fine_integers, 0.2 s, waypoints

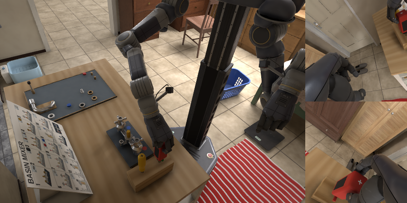R 554 94 1044, -1 1 -100, 28 96 0, 36, tips 15 19 125, 24 70 125, 6 70 125, -10 43 56, -22 42 51. L 346 351 1166, 0 0 -100, -100 0 0, 18, tips 15 -24 125, 15 -69 125, 6 -44 74, -10 -40 66, -22 -39 59. Base. Camera 937 320 1693, -58 -43 -70, -62 78 4
55382,9421,104416,-4484,-30975,-88,3594,1457,1939,12460,2398,7023,12542,621,7044,12545,-999,4301,5612,-2202,4215,5092,34642,35108,116584,-22219,22194,-42,1756,1525,-2392,12464,1528,-6928,12544,618,-4367,7427,-998,-4001,6599,-2162,-3886,5948,0,0,0

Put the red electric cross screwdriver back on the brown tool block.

55346,9428,104432,-4472,-30992,-86,3618,1457,1784,12460,2340,7179,12542,629,7202,12547,-1021,4243,5594,-2151,4174,5123,34623,35113,116592,-22189,22206,12,1749,1508,-2401,12473,1520,-6854,12504,608,-4305,7387,-1003,-3997,6592,-2139,-3881,5952,1,11,-3
